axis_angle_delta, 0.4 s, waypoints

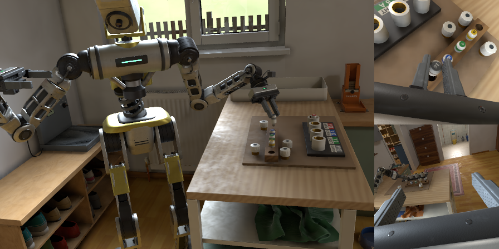R 314 -299 388, 37 93 -7, 93 -37 -1, 110. L 226 514 110, 73 7 -68, 9 -100 0, 21. Base. Camera 1417 -118 599, -91 21 -36, 26 96 -9

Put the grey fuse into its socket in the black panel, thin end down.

right position: 0.0 0.0 0.0
left position: 7.3 3.0 3.6; rotation: -0.06 0.11 -0.99 1.4; gripper: 1.1
base: 0.0 0.0 0.0
